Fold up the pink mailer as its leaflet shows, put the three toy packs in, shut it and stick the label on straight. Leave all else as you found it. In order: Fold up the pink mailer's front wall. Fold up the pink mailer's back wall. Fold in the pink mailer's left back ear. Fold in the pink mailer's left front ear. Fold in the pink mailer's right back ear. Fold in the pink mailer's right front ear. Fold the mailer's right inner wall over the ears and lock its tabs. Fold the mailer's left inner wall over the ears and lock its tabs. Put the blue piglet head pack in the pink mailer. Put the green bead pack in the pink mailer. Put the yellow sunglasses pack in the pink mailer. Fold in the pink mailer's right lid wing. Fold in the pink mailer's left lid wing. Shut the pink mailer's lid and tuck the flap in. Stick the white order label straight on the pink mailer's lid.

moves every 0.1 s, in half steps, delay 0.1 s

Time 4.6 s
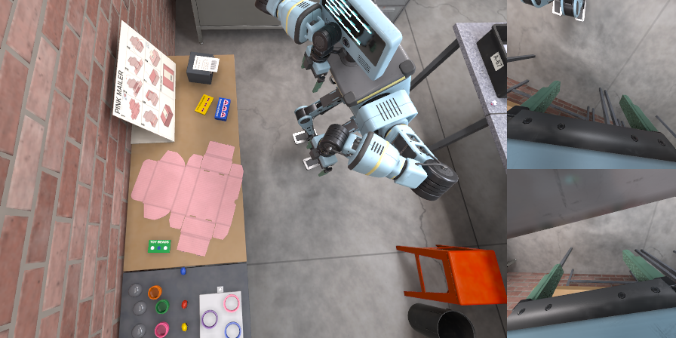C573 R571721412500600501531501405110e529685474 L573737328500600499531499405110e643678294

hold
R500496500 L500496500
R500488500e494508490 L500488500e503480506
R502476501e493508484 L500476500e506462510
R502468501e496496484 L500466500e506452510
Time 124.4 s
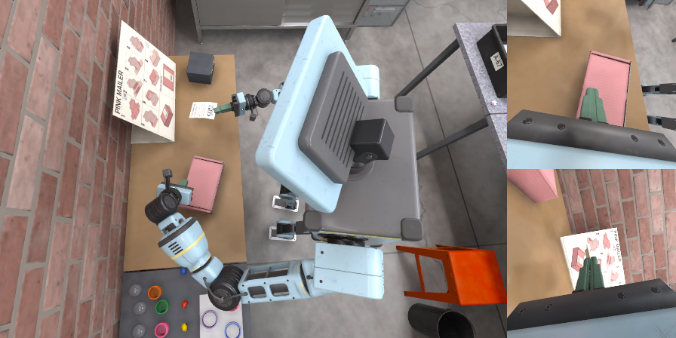C573 R472740382404500471500400500000e602737407 L448740308512582556598500479000e490709220

R500498411e438456564
R500502405502502499500e440490522
R499504399499502498500e448524484
R500500394499502498500
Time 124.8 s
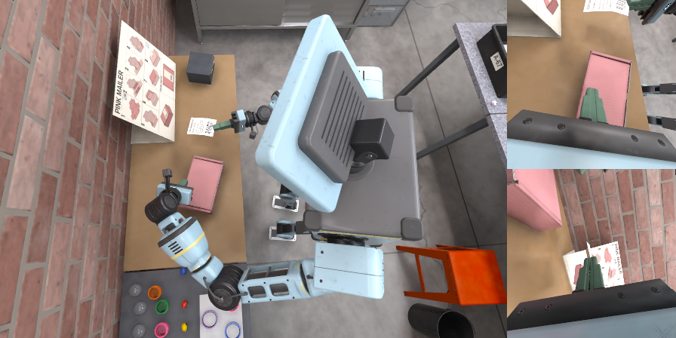C573 R472740362404499472501400500000e590730418 L448740308512582556598500479000e490709220

R500500394500502500500
R500500394e467554431
R500500394500502500500e472554421
R499500392e470548417
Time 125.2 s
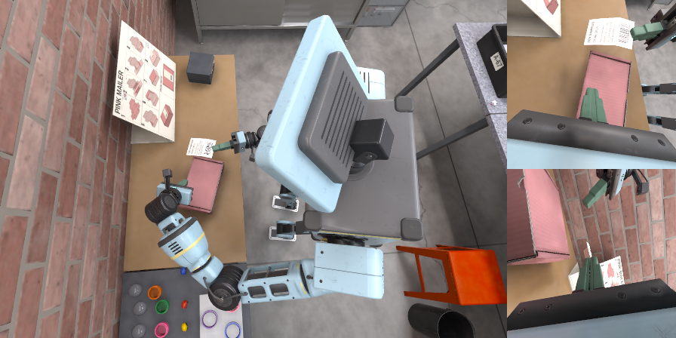C573 R472740339403499474500400500000e581740407 L448740308512582556598500479000e490709220

R498502399e473540418
R498508410500502500500
R500520437
R502536469
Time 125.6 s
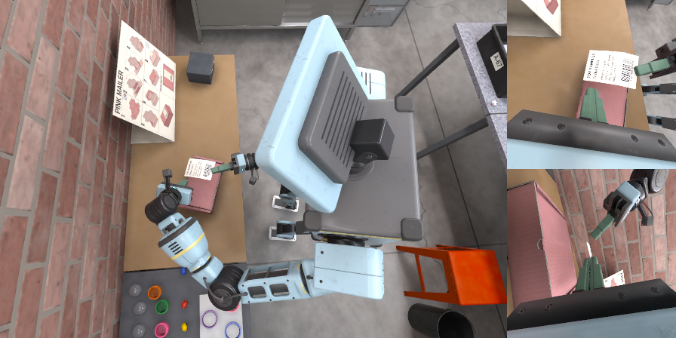C573 R472740317403500476500400500000e576750388 L448740308512582556598500479000e490709220

R503532490 L500500500
R500514500
hold
hold
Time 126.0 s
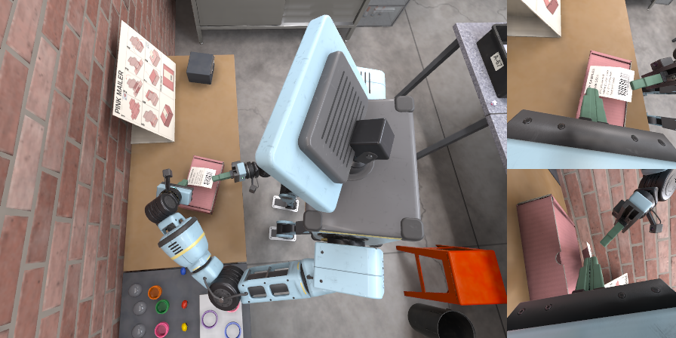C573 R472746313403499476501400500000e577751383 L448740308512582556598500479000e490709220

R505506502502498499500 L510516520
R510512503 L519532542
R508520503500498500500 L523540551500502500500
R503522501 L519538546
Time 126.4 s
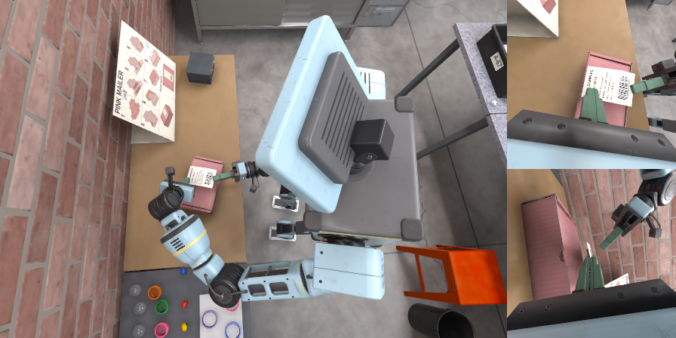C573 R473747313403500475500400499000e578751384 L450744312513582556598500479000e491711223

R500524500 L513540531
R501522497 L506538515
R502514499 L502530504
R500504500 L501518502
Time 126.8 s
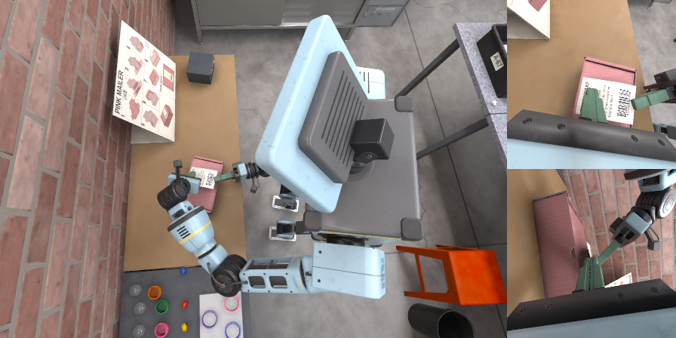C573 R473752313403500475500400500000e580751383 L453752320513582556597500478000e492715228

L501512502
L500512500
hold
R500500500500500500510 L500502500
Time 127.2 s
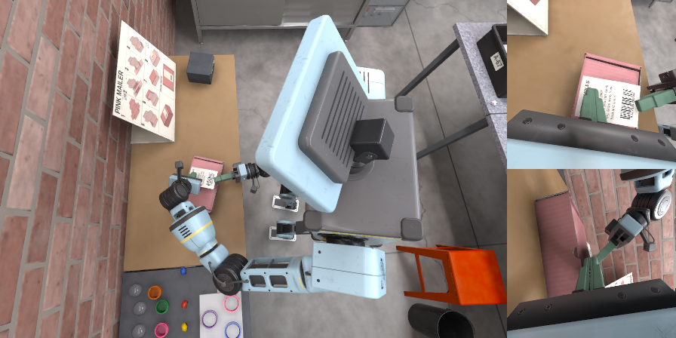C573 R473753313403500475500400500000e580751383 L453756320513582556597500478000e493716229

R500500500500500500508
hold
hold
R503500501
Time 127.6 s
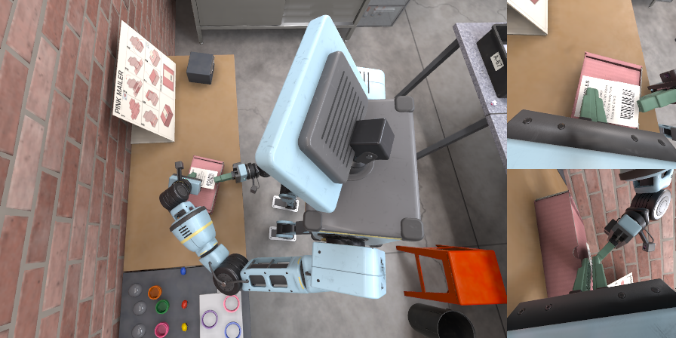C573 R473753313403500475500400500006e580751383 L453756320513582556597500478000e493716229

R514498503
R526498506
R533496508
R533496508
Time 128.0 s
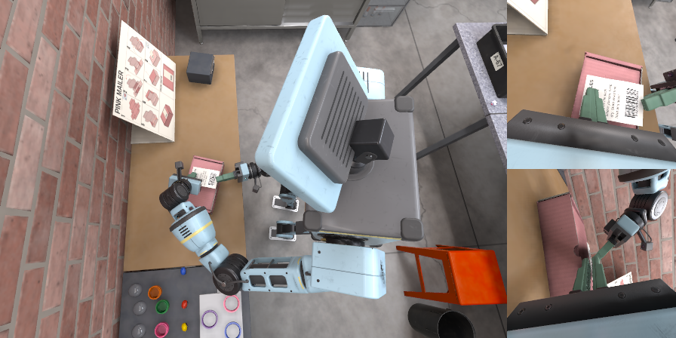C573 R476752314403500475500400500006e583751384 L453756320513582556597500478000e493716229

R533496508
R531496513499500498540 L500502500
R519490540501500493540
R508486568504498490540
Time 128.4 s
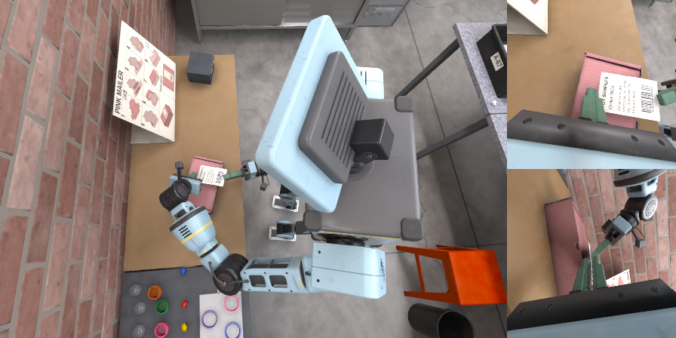C573 R483752316403500474500400500007e589750388 L453756320513582556597500478000e493716229

R504482578504496488534 L504482498
R502480579503496486500 L514466497500500500529
R502480579505498485500 L547468487e504498462
R505482580505498485500 L577486481
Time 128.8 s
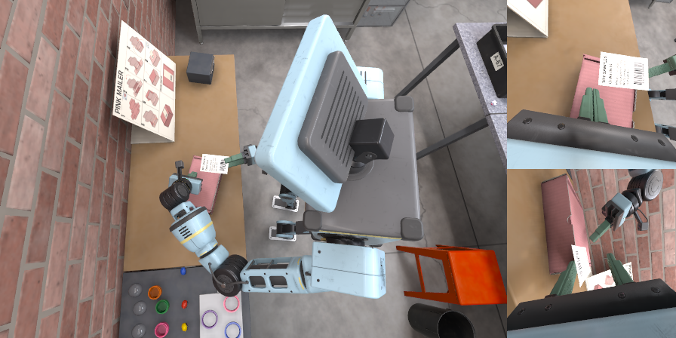C573 R485748332404510472490401497055e589740405 L454752320513582556598500478008e493716227

R505480580505496485500 L565510484
R505480580505496487500 L534526493
R503482581505498487500 L510528498
R503482581503498486500 L500520500
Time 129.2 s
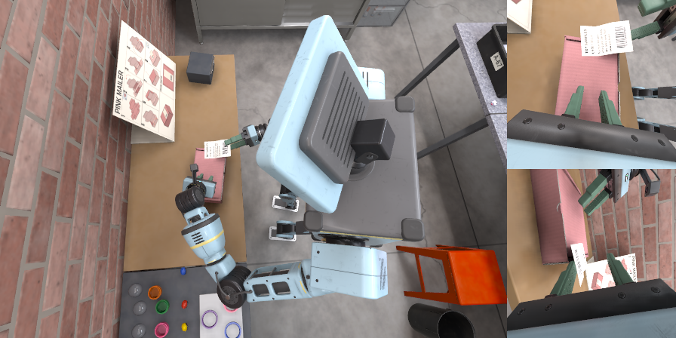C573 R486744350407522470479402493055e588723424 L467753317513582556598500478029e496719219

R505480580503498486500 L500516500
R504484574505496487500 L500514500
R502490547503498492500 L500510500
hold
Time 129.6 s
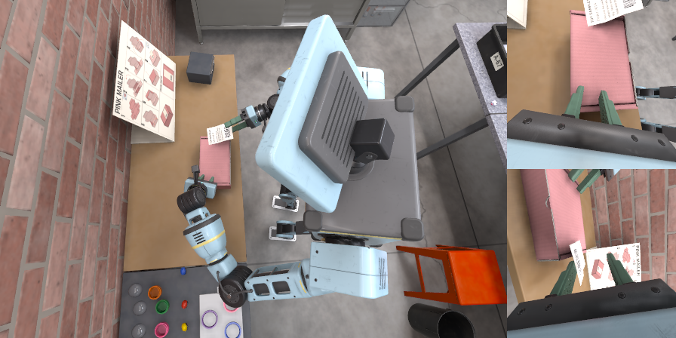C573 R487740367411533469469406489055e588700437 L467757317513582556597500478029e497720219

R500500500 L499506498
hold
hold
hold
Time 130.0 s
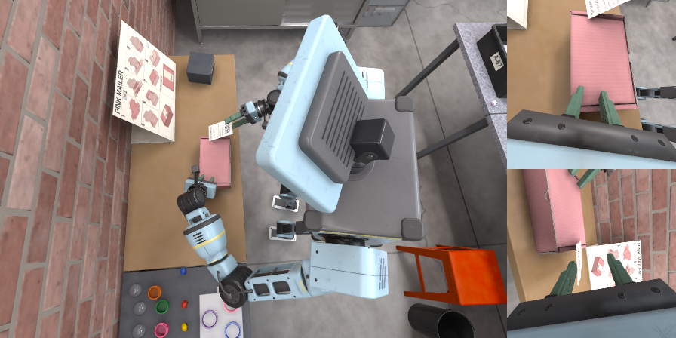C573 R488740369411534469468406489055e588697438 L467757317513582556597500478029e498721219

hold
R500506500
R503512501500500500486
R503516501
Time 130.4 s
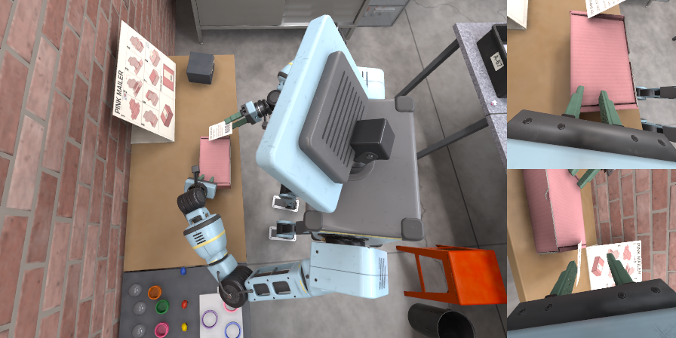C573 R488740369411534469468406489055e588697438 L467757317513582557597500478029e498721219

R503516501500500500476
R503516501
R503514501500500500486
R503514501
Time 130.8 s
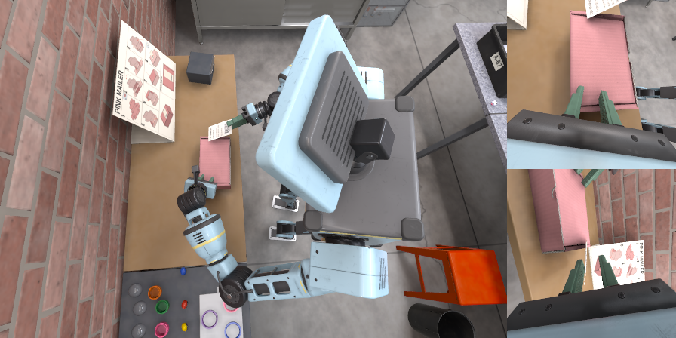C573 R488744369411534469468406489028e589699437 L467757317513582557597500478029e498721219

R503514501
hold
hold
hold
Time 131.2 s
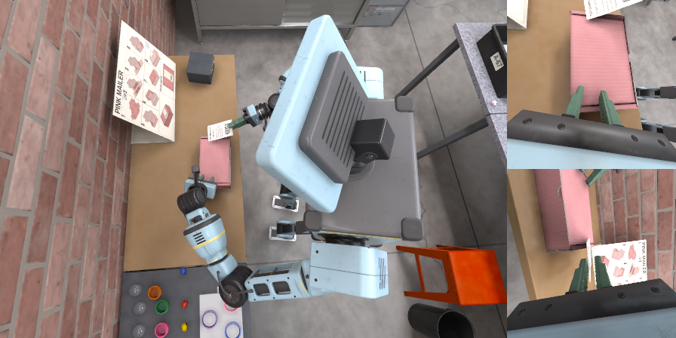C573 R489746369411534469468406489014e590701436 L467757317513582557597500478029e498721219

R500500500500500500486
hold
hold
R498500501
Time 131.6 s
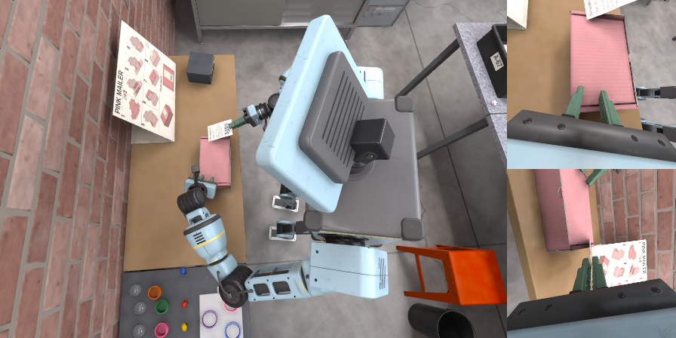C573 R489746369411534469468406489000e590701436 L467757317513582557597500478029e498721219

hold
hold
R500498500499500503500
R499494498496500512500
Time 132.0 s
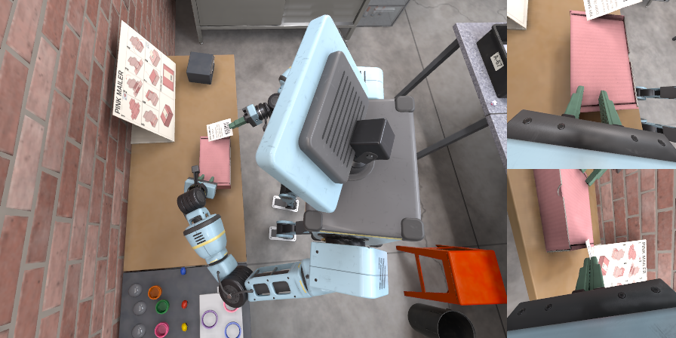C573 R489746369411534469468406489000e590701436 L467757317513582557597500478029e498721219

R499490498493500520500
R500490500492500523500
R500490500492498523500
R499488498491498521500
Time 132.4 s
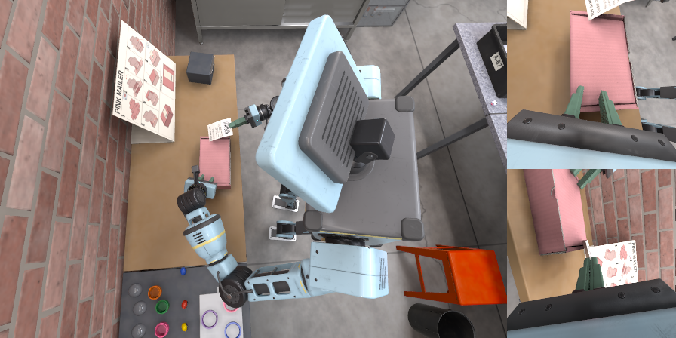C573 R489744369407521468481402493000e596707433 L467757317513582556597500478029e498721219

R500490500493500520500
R501490502493502520500e536546457
R501494502496502517500e518526475
R500494500497500510500
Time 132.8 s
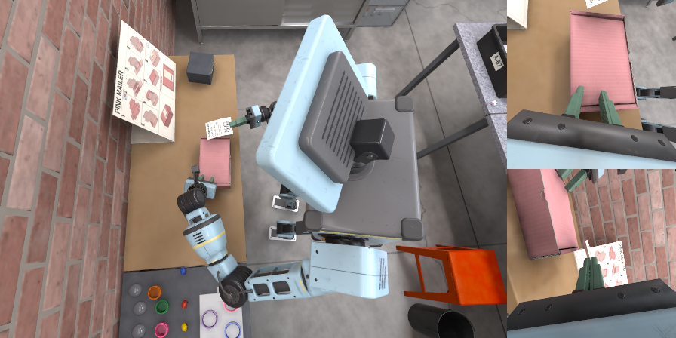C573 R489742369406504467496400499000e606718423 L467757317513582556597500478029e498721219

hold
R499500498
hold
R497504488e509522479 L500496500
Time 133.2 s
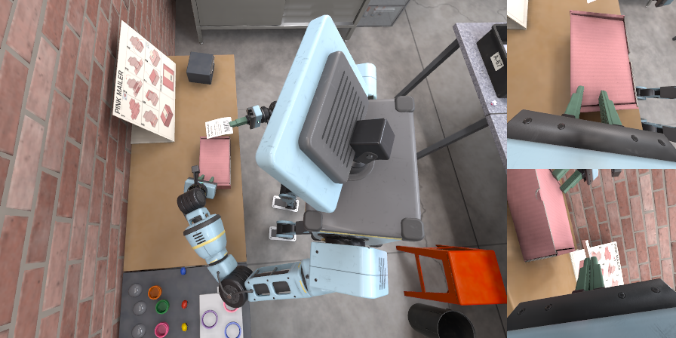C573 R489741369405500468500400500000e606719422 L467757317513582556597500478029e498721219

R492510464500504500500e519560440 L497472503498498501500
R490512444500508500500e513574426 L493454514500492500471
R490512433500508500500 L485454528500482500500
R489514435502508499500 L479464539499474498500
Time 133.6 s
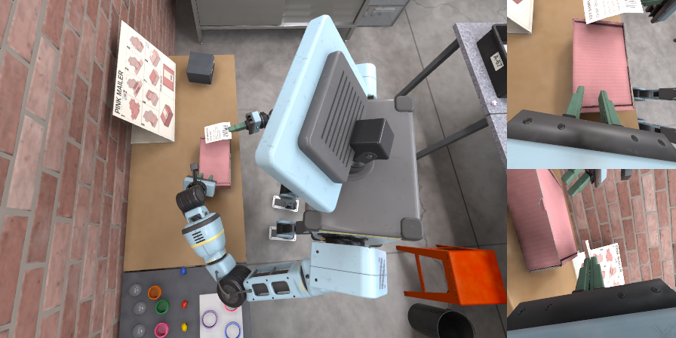C573 R488743362404500470500400500000e608730412 L466751318511582556598501480021e496719220

R488514438502508499500 L476464547500470500500
R490516439500508500500 L481474538500474500500
R492516438500506500500 L491486519
R493510447500506500500
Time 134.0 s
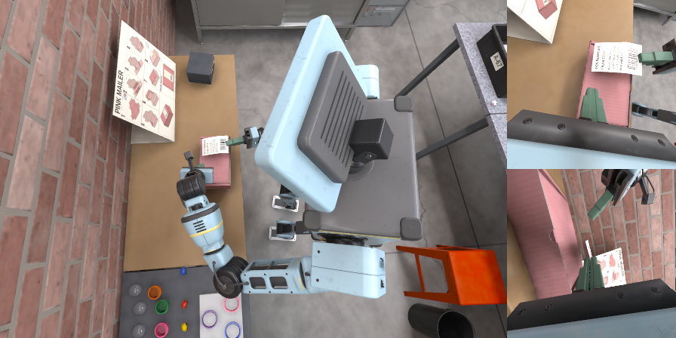C573 R485746348403500476500400500000e603738404 L461744327500582557600500500000e493716227

R496506474 L499502498
hold
hold
hold
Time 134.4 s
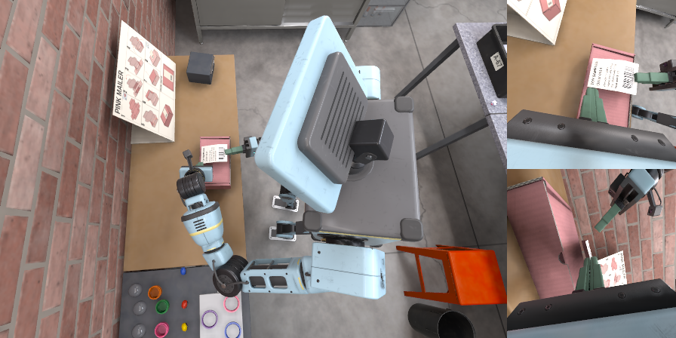C573 R484747341402500479500400500000e601743398 L461744327499582557600500501000e493716228

hold
hold
R500500500
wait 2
R499510498 L503510518
R499522498 L508518540
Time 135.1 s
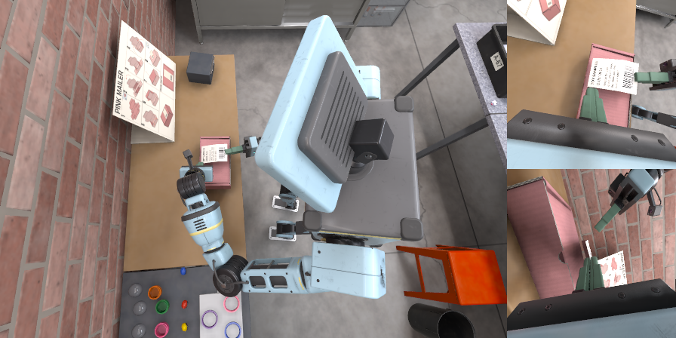C573 R484747341402500479500400500000e601743398 L461744327499582557600500501000e493716228

R500526500 L510522550
R500524500 L509520548e501498539
R500516500 L509520542
L506520534
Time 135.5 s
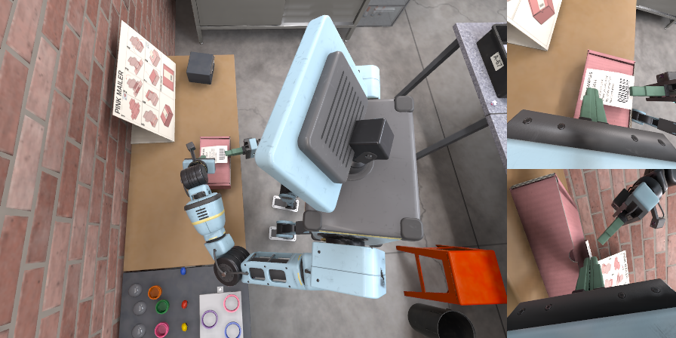C573 R484752341402500479500400500000e602744395 L463748337500582557600500501000e494717236

L504530524
L500530511
L501524502
L500518500
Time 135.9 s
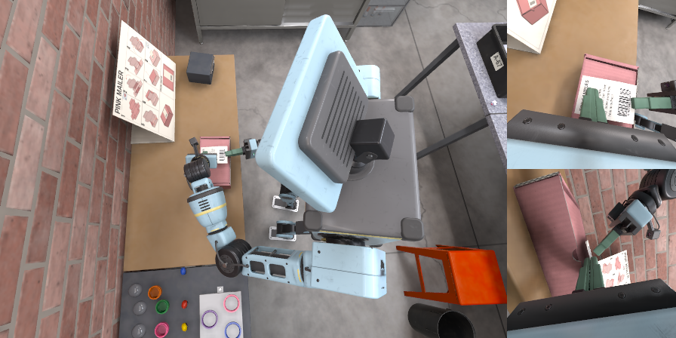C573 R484753341402500479500400500000e602744395 L464754342499582557600500501000e495719241

L500516500
L500514500
L499512498
hold
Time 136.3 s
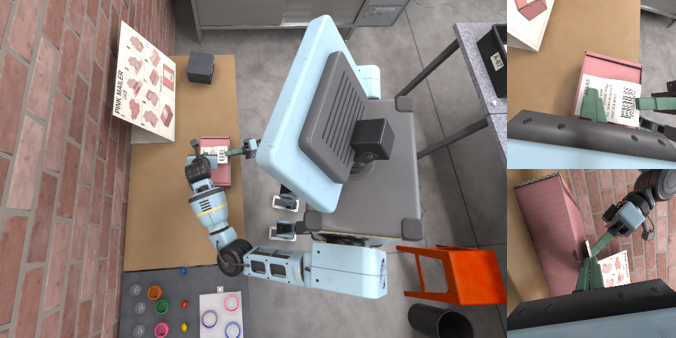C573 R484753341402500479500400500000e602744395 L464756342499582558600501501000e496720241

hold
R500500500500498500510
R500500500500498500508
hold
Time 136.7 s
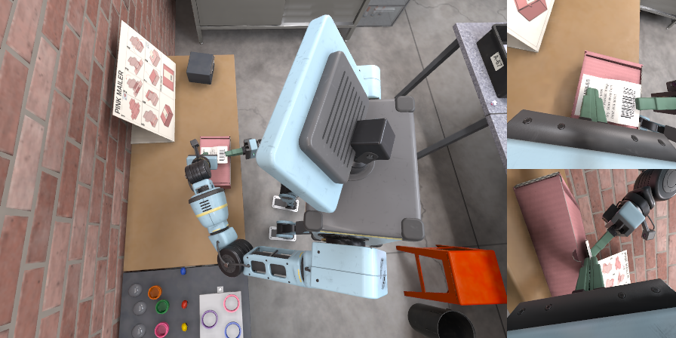C573 R484753341402500479500400500005e602744395 L464757342499581558600501501000e496720241

hold
hold
hold
R507500501
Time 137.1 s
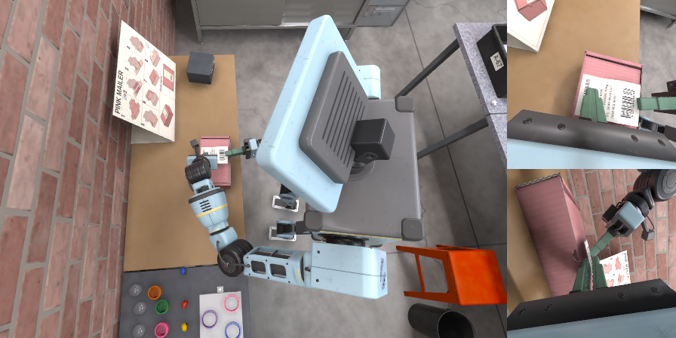C573 R484753341402500478500400500006e602744395 L464757342499581558600501501000e496720241

R521498504
R531496507
R533496508
R532498509
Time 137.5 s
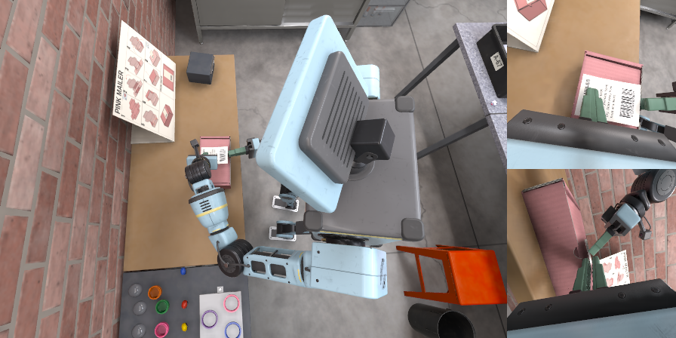C573 R488753342402500478500400500006e606742396 L464757342499581558600501501000e496720241

R531496507
R524496505
hold
hold
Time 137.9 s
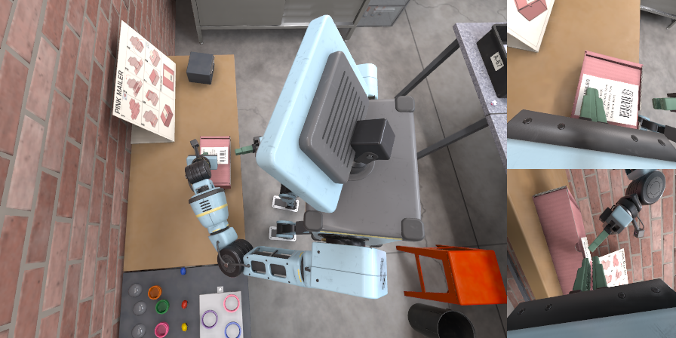C573 R495752343402500478500400500006e611738399 L464757342499581558600501501000e496720241

R498502501
hold
hold
R504492524501498497540 L504490498
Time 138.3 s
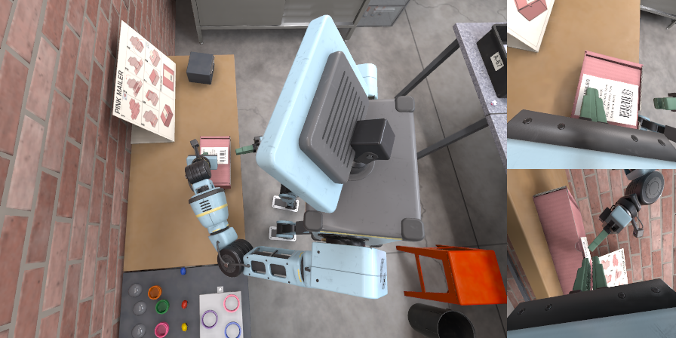C573 R495752344402500478500400500006e611738399 L464757342499581558600501501000e496720241

R510482550502496495540 L513472499497498499529
R512478562501494493540 L546468501
R512478562501494493528 L578486500
R511478558503494492500 L566510499e528538495
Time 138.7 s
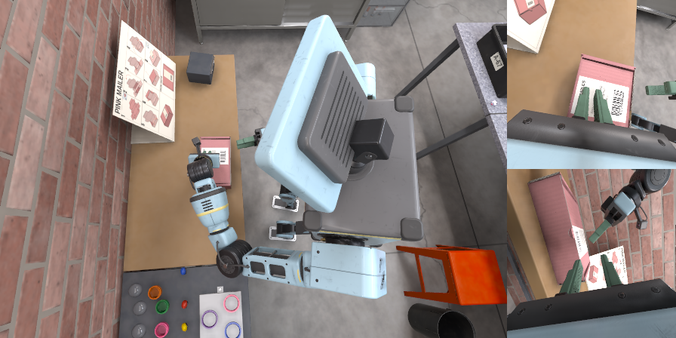C573 R497749352403504476497400499042e613731409 L468752342499582557600500502018e496720240

R511478558503494492500 L535524501e535542505
R509480559501496493500e507432549 L513526501e529532508
R510478561502496495500 L503520501e519520505
R512478560502494495500 L499516498e512512502
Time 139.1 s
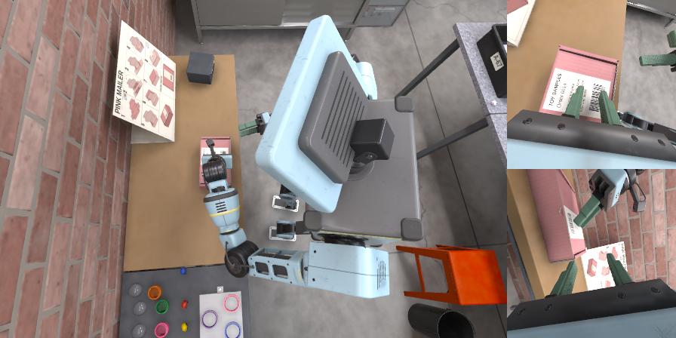C573 R499744365405510472491400497055e613716422 L478756342499582557600500502029e502728239

R511480552501494493500 L500516500
R507488532
hold
L501514497
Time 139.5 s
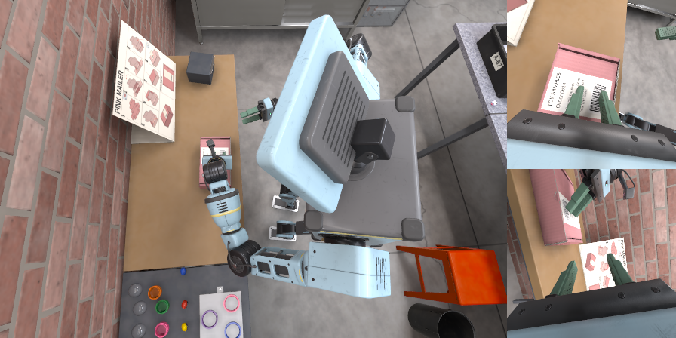C573 R502740376406514468487401495055e613700430 L478757342498581558600501502029e504729240

hold
R498500501
hold
L501510497
L501486493e507508508
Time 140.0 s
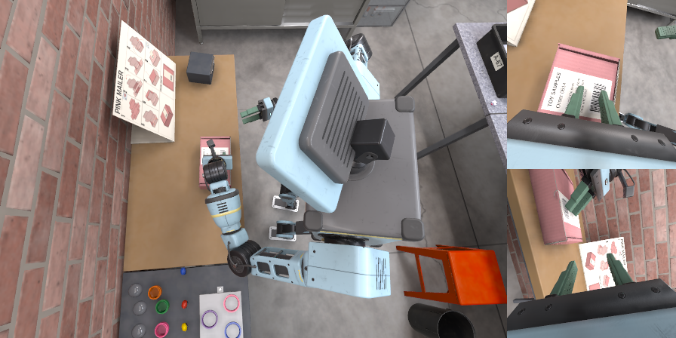C573 R502740376406514468487401495055e613701430 L478757342498581558600501502029e504729240

L502462484497500497540e513512510
L503450455500502500540e509510481
L505460422500502500540e504506442
L505470403500500500527e503502419
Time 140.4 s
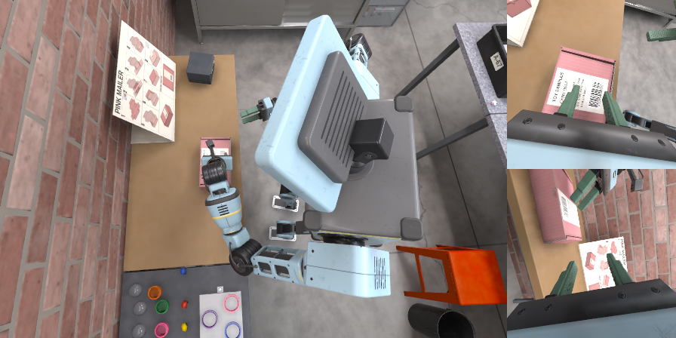C573 R501740376406514468487401495055e613701430 L478750338499582557600501501050e506732239

L505470396
L507472396
L507472396
L509472395
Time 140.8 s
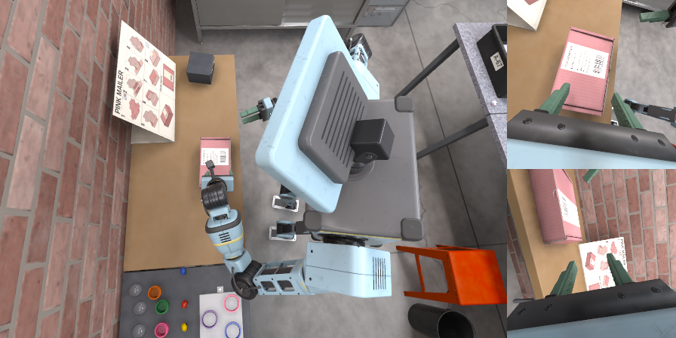C573 R501740376406514468487401495055e613701430 L479744316498582558600501502077e507732220

L507472396
L507472396e522474407
L508472404
L505482439
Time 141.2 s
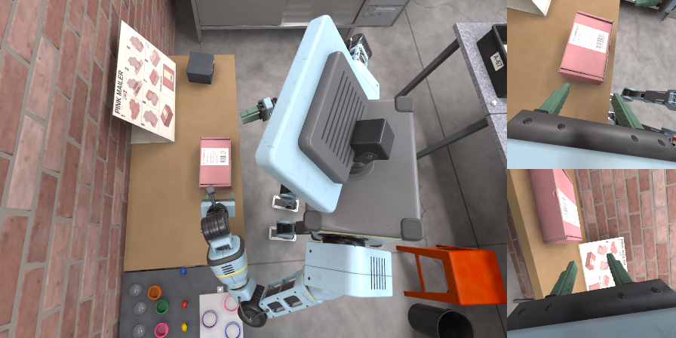C573 R501740376406514468487401495055e613701430 L481737293499582558600501501077e512728201

L501496480
hold
hold
L500500500
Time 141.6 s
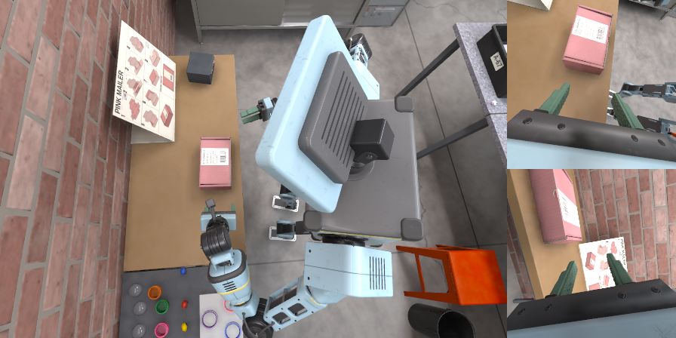C573 R501740376406514468487401495055e613701430 L482735285499582558600500501077e515726194

hold
hold
hold
hold
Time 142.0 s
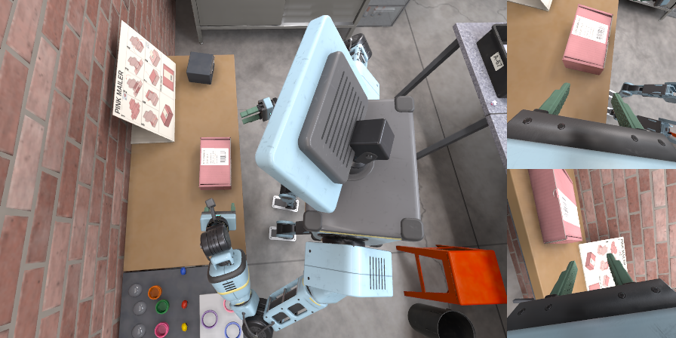C573 R501740376406514468487401495055e613701430 L482735285499582557600500501077e514726194

hold
hold
hold
hold
